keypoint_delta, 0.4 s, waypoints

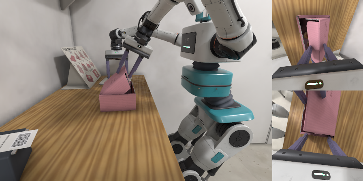R -108 204 865, 3 95 -31, -100 0 -10, 91. L -59 142 740, -47 86 18, -88 -43 -20, 53. Base. Camera 290, 0 30 95, 100 1 0

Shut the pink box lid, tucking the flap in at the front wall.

R501509499505500503496501502 L516540502473480492499505501
